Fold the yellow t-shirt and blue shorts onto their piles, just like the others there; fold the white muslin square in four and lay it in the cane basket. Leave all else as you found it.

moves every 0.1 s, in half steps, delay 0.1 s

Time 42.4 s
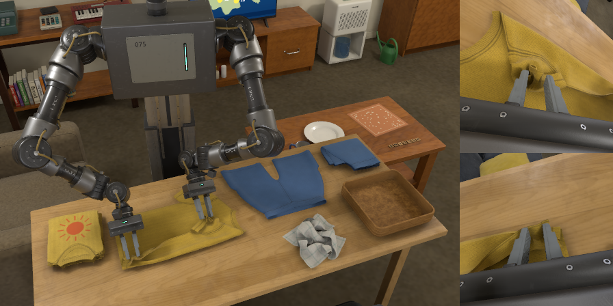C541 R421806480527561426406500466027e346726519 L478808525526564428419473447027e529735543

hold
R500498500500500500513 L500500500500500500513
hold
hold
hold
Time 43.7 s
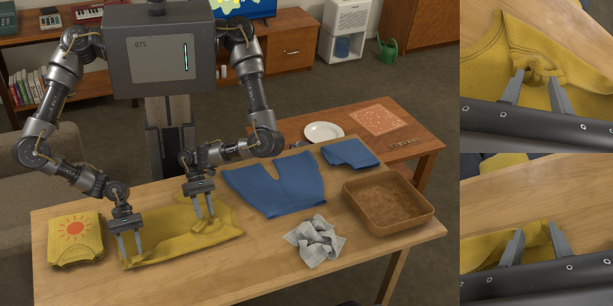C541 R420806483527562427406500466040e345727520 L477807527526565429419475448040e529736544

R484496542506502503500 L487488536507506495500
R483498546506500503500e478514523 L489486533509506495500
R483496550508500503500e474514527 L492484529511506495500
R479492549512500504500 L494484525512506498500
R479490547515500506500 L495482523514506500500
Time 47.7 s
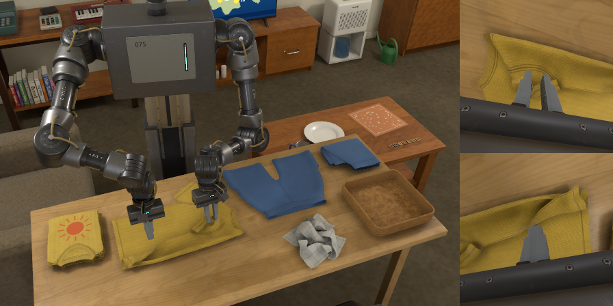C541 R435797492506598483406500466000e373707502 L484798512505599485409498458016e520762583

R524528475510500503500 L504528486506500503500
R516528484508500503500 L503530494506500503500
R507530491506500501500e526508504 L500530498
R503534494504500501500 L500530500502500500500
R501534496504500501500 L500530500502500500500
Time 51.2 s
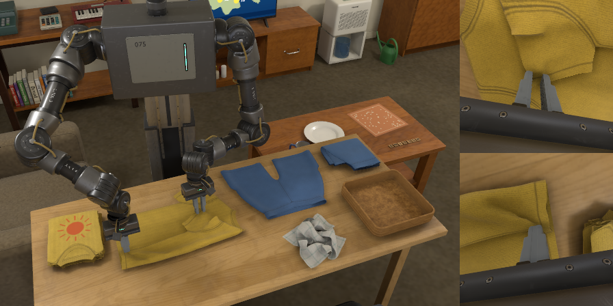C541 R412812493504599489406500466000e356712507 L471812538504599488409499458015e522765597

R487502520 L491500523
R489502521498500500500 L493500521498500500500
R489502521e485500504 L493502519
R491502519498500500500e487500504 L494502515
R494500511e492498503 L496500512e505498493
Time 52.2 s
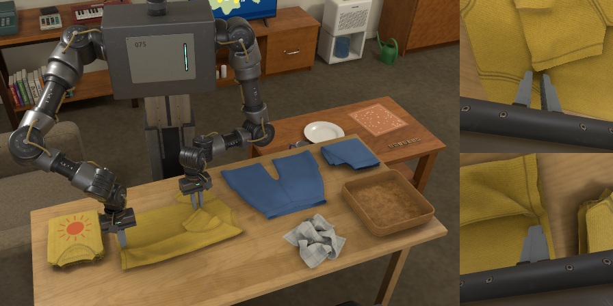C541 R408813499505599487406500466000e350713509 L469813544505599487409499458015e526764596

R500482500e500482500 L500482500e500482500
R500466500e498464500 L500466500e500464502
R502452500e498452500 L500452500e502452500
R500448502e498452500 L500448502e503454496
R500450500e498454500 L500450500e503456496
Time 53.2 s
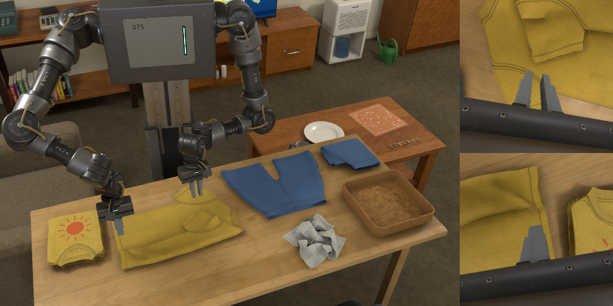C541 R408798499505599487406500466000e350699509 L469799544505599487409499458015e526749596

hold
hold
R498500512496500497510 L495498507496496497504
R495500523494500497511 L491500517494494497507
R491500531492500497500 L490500525493492495500
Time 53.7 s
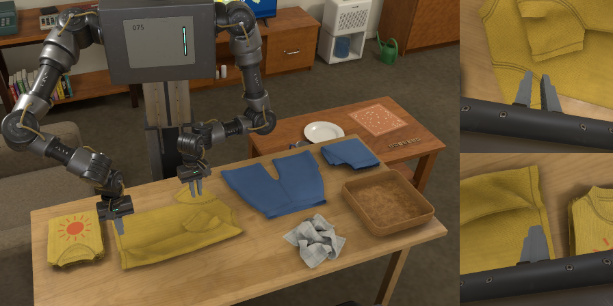C541 R408798501506599486406501466000e350699510 L468798545506599486410499457015e527749595

R491500531490500497515 L488500527493492495505
R489502535488500496500 L488500527491490495500
R491502535488500496505 L488502529491490495503
R489502535488500496500 L488502531491490493500
R491504537489500494506e475512521 L488502531491488493503
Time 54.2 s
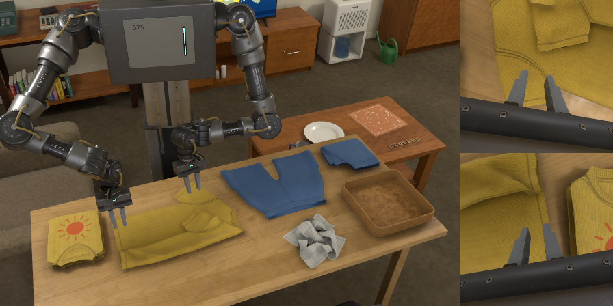C541 R406799509509597477406500466022e343702514 L466799552512597478414500450028e532745583

R489506535487500494500 L488502529489488492500
R491506535487500494505 L488502529489488492503
R489506533486500496500 L488502529489488492500
R491506531487500494503 L488502529489486492500
R492506529485500494500 L488504525489486492500
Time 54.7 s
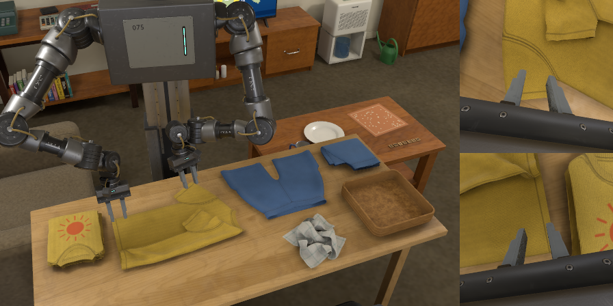C541 R403800517513593466406500466036e336706520 L463800559522593470420500441034e527741569

R492508527485500494500e481510519 L489506523491488491500
R494512525487500494500e494512513 L491510521491488491500
R493514519486500496500e502518514 L491516519489488490503
R492518515486500496500e507530521 L493522517489488490500
R492522513486500496500e510538526 L493526517491490491500
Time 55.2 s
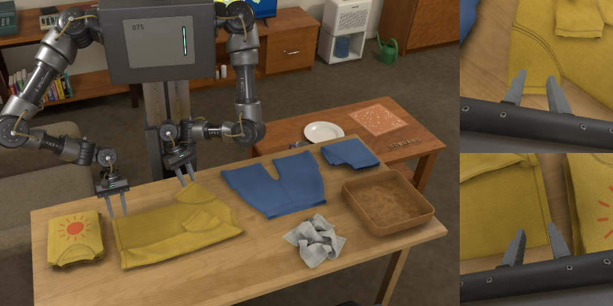C541 R401803524516588456406500466036e332710526 L460802564533588464427500432034e516741565

R494526511487500494500e509544534 L494528515493490493500
R497526510489500494500e506544539 L494528511493492493500
R497526508490500497500e505540537 L497528510493492493500
R499522506490500497500e506534531 L497522508495494495500
L497512504496496497500
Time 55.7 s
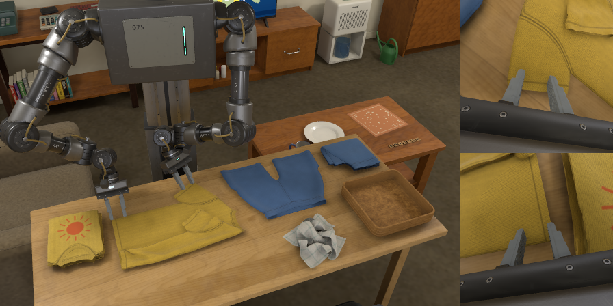C541 R399810527519583448406500466036e333720534 L459810567542582462432500426037e507743569

R500504502
hold
R502502500 L502500500
hold
hold
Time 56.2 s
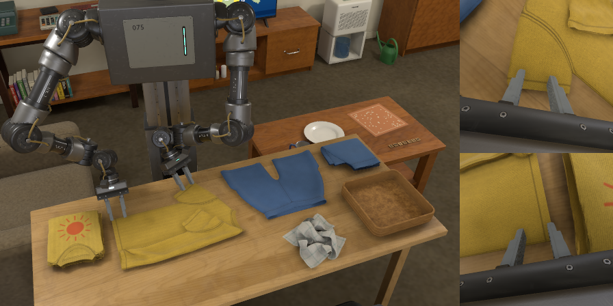C541 R399811527520582446406501466036e334722536 L459810568543582461433500426037e505744570

L500502500
R500502500
R500504500 L500504500
R500504500 L500504500
R500504500 L500504500
R500504500
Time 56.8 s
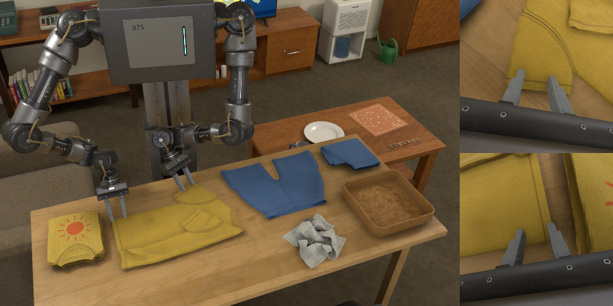C541 R399811527520582446406501466036e334723536 L459811568543582461433500426037e505744570

R500504500 L500504500
R500504500 L500504500
R500504500 L500504500
R500504500 L500504500
R500504500 L500504500
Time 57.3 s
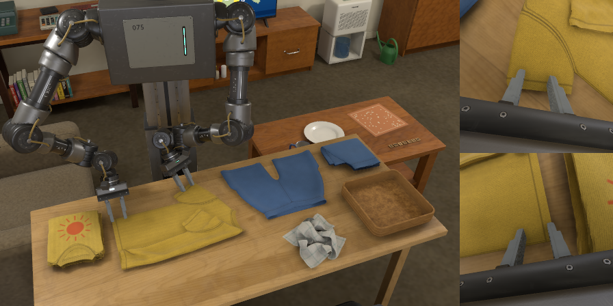C541 R399812527520582446406501466036e334723537 L459812568543582461433500426037e505744571

R500504500 L500504500
R500504500 L500504500500500500497
R500506500 L500504500
R500506500500500500496 L500504500500500500495
R502504502
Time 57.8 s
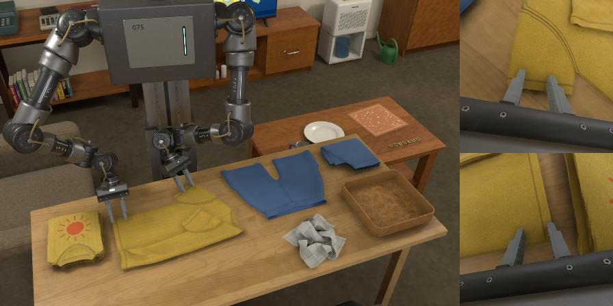C541 R399813527520582446406501466036e334723537 L459813568543582461433500426034e505745571

R504504503500500500492 L500504500500500500496
R504504503
R504504501500500500497 L500504500502500500496
R504504501 L500502500
R504504503502498500496 L502502500500500502496
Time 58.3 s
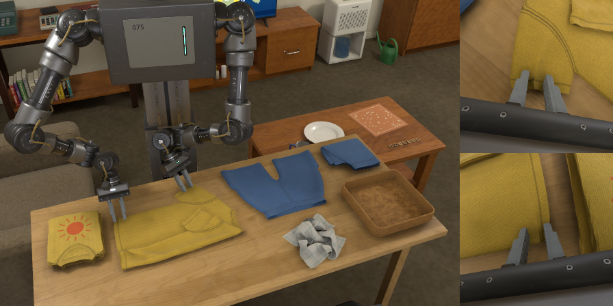C541 R400813527520581445406500467025e335724537 L458813568543582461433500426025e505745572

R506504503
R504504503502500500496 L500504498500500500497
R506504503
R506504503500500500496 L502504500500500500495
L502502500
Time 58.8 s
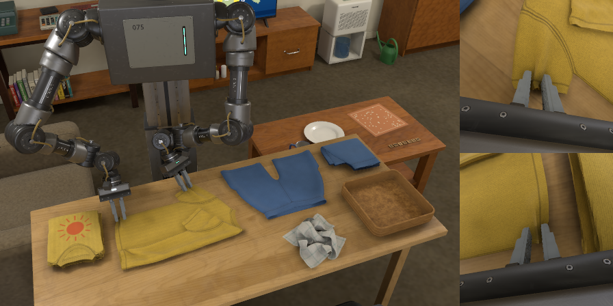C541 R401813527519582446406500466017e336724537 L458813568543582461433500426018e505745572

R504504503500500500497 L502502498500500500497
R506504503 L502504498
R506504503502498500497 L500504500502500500497
hold
R504504501500500500497 L502504500500500500497
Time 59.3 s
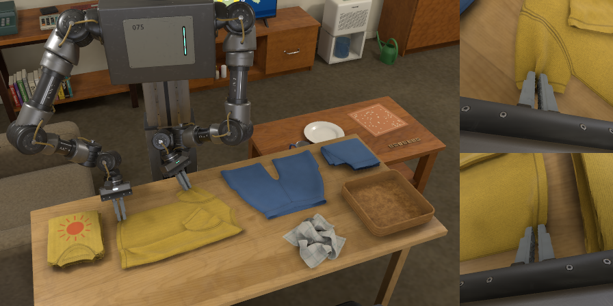C541 R402813528519582446406500466008e337725537 L458813568543582461433500426007e505745572

R506504503
hold
R504504503 L502502500
R504504503
R502504502502500500490 L502504500502500502490
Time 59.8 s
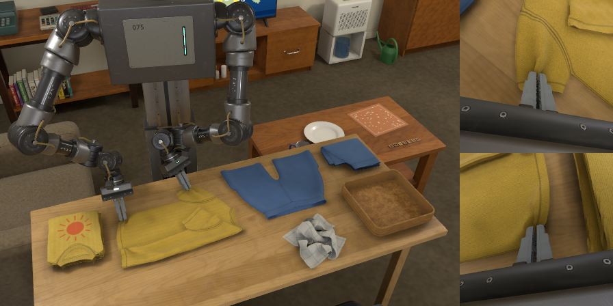C541 R403813528519581445406500466004e338726538 L458813568543581461433500426004e505745572

hold
L500504500500500500500
hold
hold
hold
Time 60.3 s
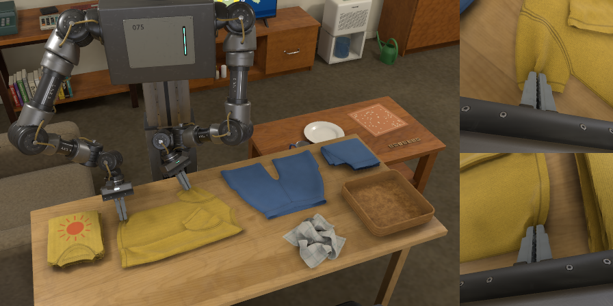C541 R403813528519582446406500467003e338726538 L458813568543581461433500426003e505745572

hold
R502502500506498501500 L503496492504500503500
R502500498510498503500e480486499 L506490485506500503500
R503498496514500504500 L509484481508500503500
R503496494514500504500 L509482481508500503500
R503494494516500504500 L509482479508500503500
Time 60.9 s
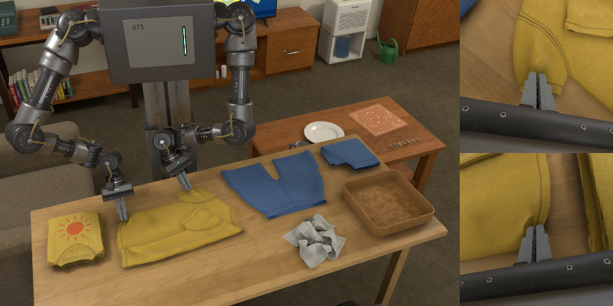C541 R403813528518585450406500466003e335724537 L459811565542583464433501426003e508744571

R503492494515498506500 L509480477510500503500
R503492492517498507500 L512480475510500503500
R503492492517498507500 L510480473510502503500
R503492492519500507500 L512480471510502503500
R501490492519500507500 L512478471512500504500
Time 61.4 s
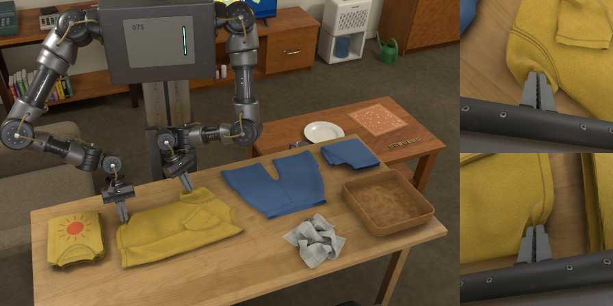C541 R404811526515591462406501465003e330721537 L462806560539587471433505426003e515743570

R501490492519500507500 L512478469512500504500
R501492492519500509500 L513478467512500504500
R503494490521500509500 L515476466512500504500
R505492491523500509500 L515476466513500506500
R505492491523498509500e546494460 L515476464513500506500
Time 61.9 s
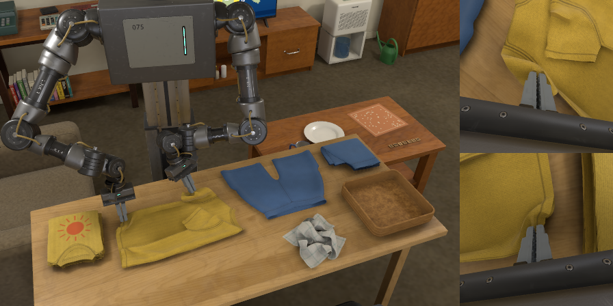C541 R405809523509597477406501466003e335722535 L465800551535591481433511427003e520744572

R504490488521498509500 L516478462514500504500
R504492488521500509500 L513484464514500504500
R506492489523500509500 L513488464514500504500
R506492489523500509500e544480458 L513494467516500504500
R506490489523500509500e543470454 L514500470516500504500
